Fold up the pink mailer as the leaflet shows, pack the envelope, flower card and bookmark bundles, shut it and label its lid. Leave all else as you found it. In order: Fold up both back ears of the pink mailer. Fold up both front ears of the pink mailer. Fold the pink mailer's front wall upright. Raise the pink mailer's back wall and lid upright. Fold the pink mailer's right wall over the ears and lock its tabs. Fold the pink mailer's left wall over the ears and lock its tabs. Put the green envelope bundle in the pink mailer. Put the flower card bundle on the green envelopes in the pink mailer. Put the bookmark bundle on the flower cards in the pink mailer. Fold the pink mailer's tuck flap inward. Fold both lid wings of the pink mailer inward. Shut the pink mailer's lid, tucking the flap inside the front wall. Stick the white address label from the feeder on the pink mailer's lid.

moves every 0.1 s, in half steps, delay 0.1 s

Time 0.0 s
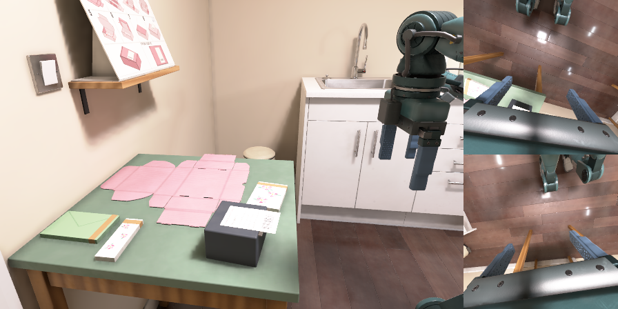C522 R611577439500600499493499400110e655535499 L570558365500600500494500400110e607514301

hold
R500496500 L500496500
R500482500e500482500 L500482500e500482500
R500466500e500464500 L500466500e500464500
R500454500e500456500 L500454500e500456500
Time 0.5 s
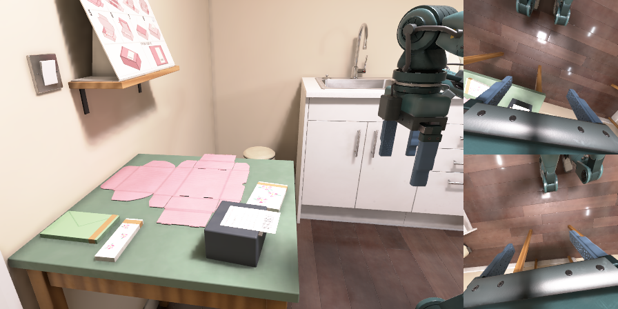C522 R611574439500600499493499400110e655534499 L570555365500600500494500400110e607513301

R500448500e499454498 L500448500e501454502
R500450500e499456498 L500450500e501456502
R500460500e500460500 L500458500e500460500
R500462500e500460500 L500462500e500460500
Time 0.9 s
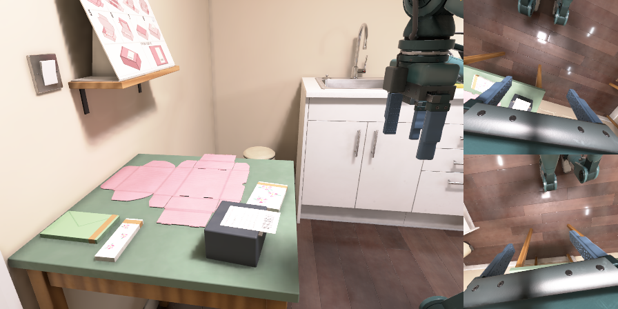C522 R611563439500600499493499400110e654524499 L570545365500600500494500400110e607503301

R500462500e500460500 L500462500e500460500
R500464500e500462500 L500464500e500462500
R500474500e501466502 L500474500e499466498
R500488500e501480502 L500488500e498480497
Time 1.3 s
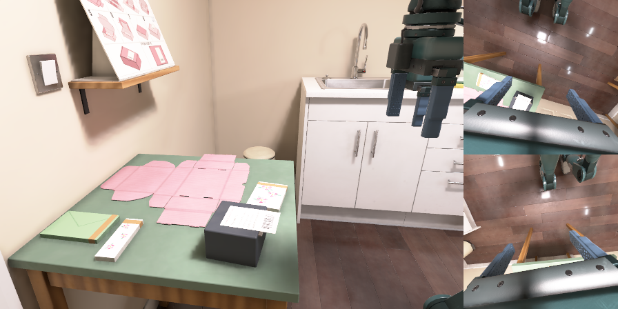C522 R611555439500600499493499400110e654515499 L570537365500600500494500400110e607494301

hold
hold
hold
hold
hold
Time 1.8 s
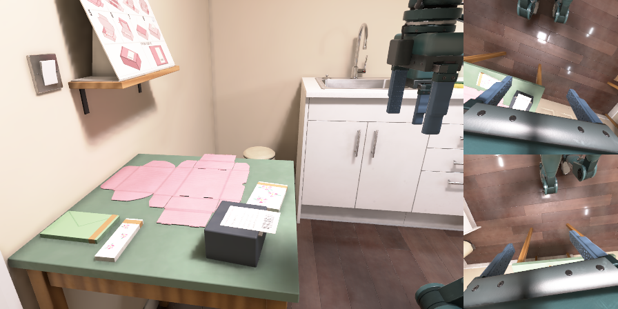C522 R611555439500600499493499400110e655513499 L570536365500600500494500400110e607492300

B505498499
B514494497
B524490494
B534486492
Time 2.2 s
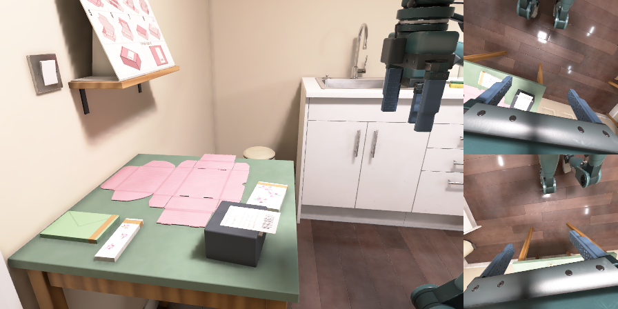C522 R608554441499600499493499400110e653513501 L566536367500600500494500400110e604492302

B542483490
B548480489
B554477488
B558475487
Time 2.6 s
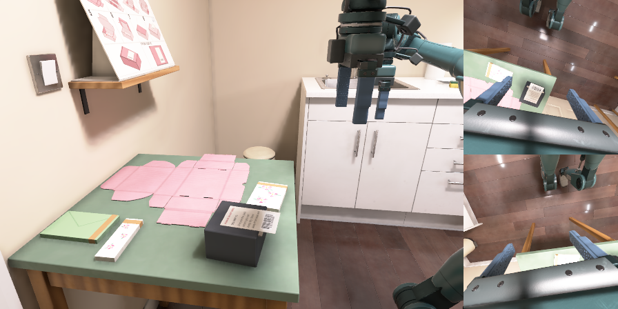C522 R592554453499600499490499401110e640513510 L548536381500600500491500400110e585492313

B560474486
B560474485
B560475486
B558476487
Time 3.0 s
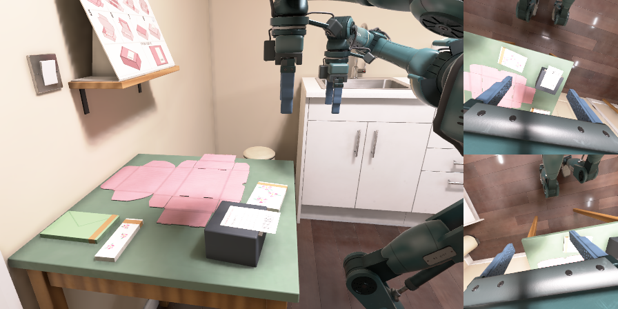C522 R570555471500600499485499401110e620513525 L522536400500600500486500401110e557492331

B554477488
B547480489
B541483490
B534486492
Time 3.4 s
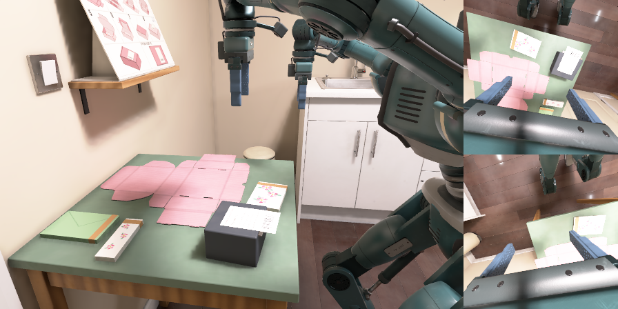C522 R551555487500600499482499402110e603513540 L501536418500600500483500402110e533492348

B524490494
B514494496
hold
B501500500
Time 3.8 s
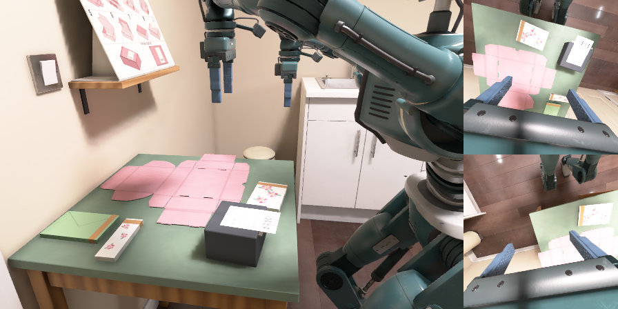C522 R544555493500600499480499402110e595513547 L493536425500600500481500402110e521492356

hold
B502499500
B504498499
B505498499
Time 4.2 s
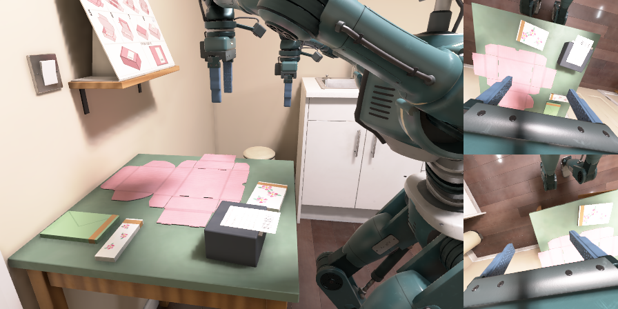C522 R544555493499600499480499402110e595513547 L493536425500600500481500402110e521492356

B505498499
B506498499
B506497498
B507497498
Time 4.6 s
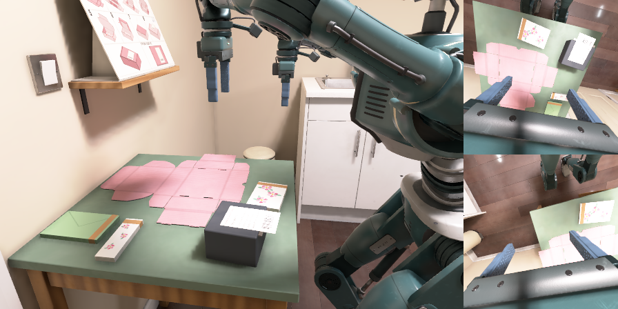C522 R542555495499600499480499402110e593513548 L491536427500600500481500402110e519492358

B507497498
B508497498
B508497498
B509496498
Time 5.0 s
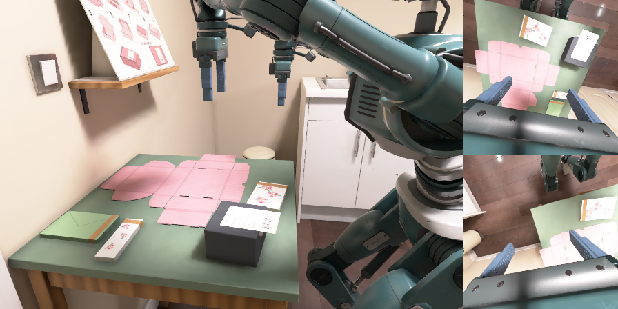C522 R539555497499600499479499402110e591513551 L488536430500600500480500402110e515492360

B509496498
B510496498
B510496498
B510496498
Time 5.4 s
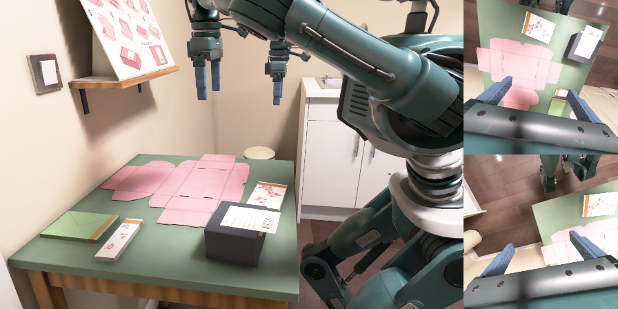C522 R536555500499600499479499402110e589513553 L484536433500600500479500402110e511492364

B510496498
B510496498
B509496498
B509496497
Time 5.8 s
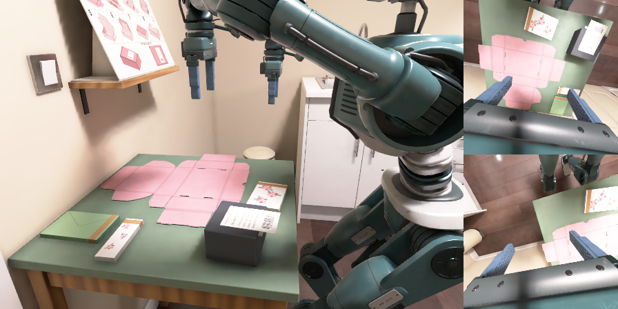C522 R533555504500600499478499402110e585513556 L480536437500600500479500402110e507492367

B509496497
B509496498
B509497499
B509497498
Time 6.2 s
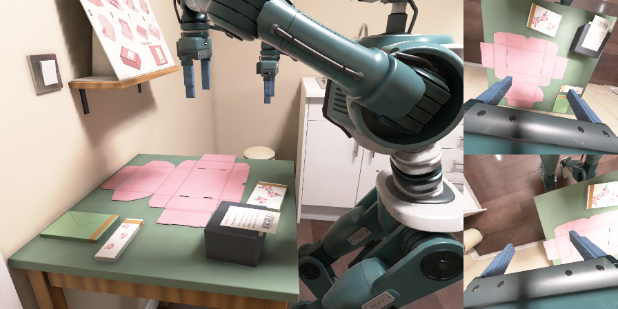C522 R530555507500600499477499403110e583513559 L477536440500600500478500402110e503492370

B508497498
B507497498
B506497499
B506498499
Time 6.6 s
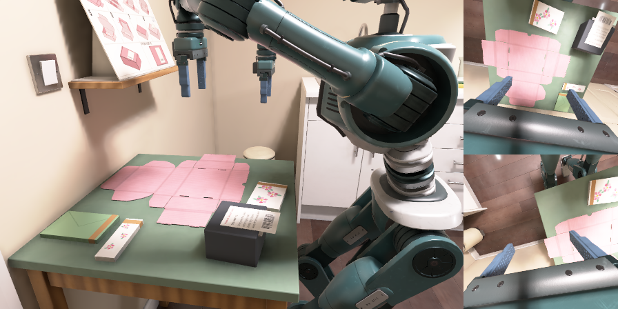C522 R527555509499600499477499403110e581513561 L474536443500600500478500403110e500492373

B505498499
B504498499
B503498499
B503499499
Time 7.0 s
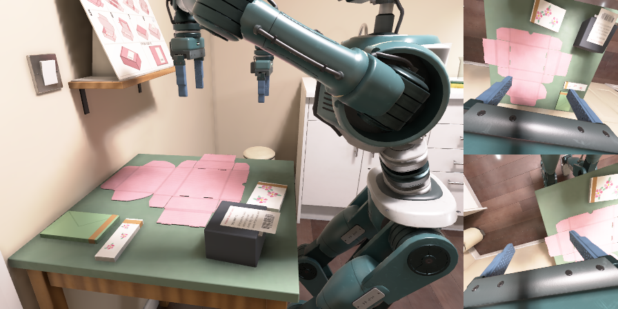C522 R526555511500600499476499403110e579513562 L472536444500600500477500403110e498492374

hold
hold
hold
hold
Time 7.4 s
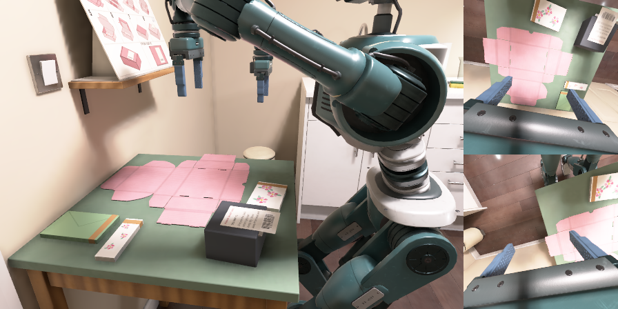C522 R525555511500600499476499403110e579513563 L472536445500600500477500403110e497492375

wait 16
E502502
E519516
E548540
E580566
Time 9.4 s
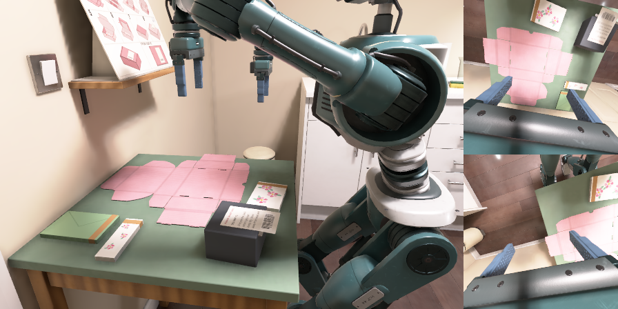C522 R525555511499600499476499403110e579513563 L472536445500600500477500403110e497492375

E601582
E602583
E582568
E550541
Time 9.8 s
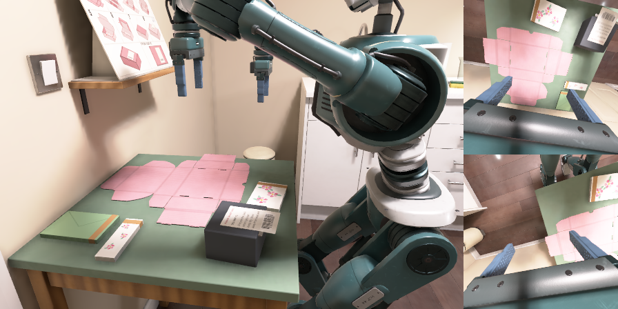C522 R525555511499600499476499403110e579513563 L472536445500600500477500403110e497492375

hold
hold
hold
hold
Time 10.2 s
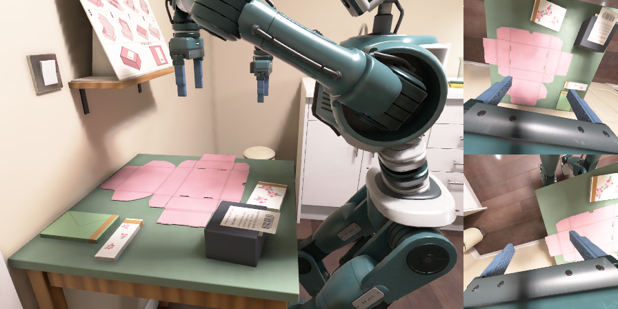C522 R525555511499600499476499403110e579513563 L472536445500600500477500403110e497492375

hold
hold
L495512495500500500495
L487528491500500500482
L479552482
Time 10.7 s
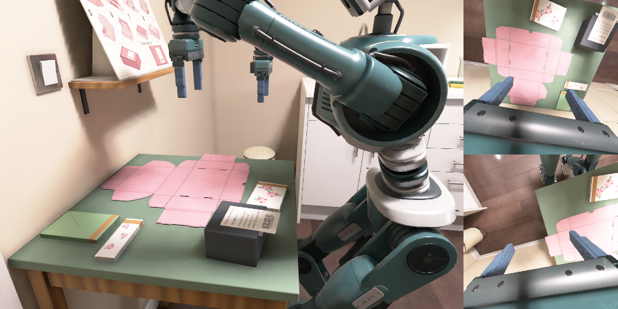C522 R525555511499600499476499403110e579513563 L471538444500600500477500403101e497492375

L472568476500502500481
L469578473
L467582473500500500479e487536480
L465584474e489534482
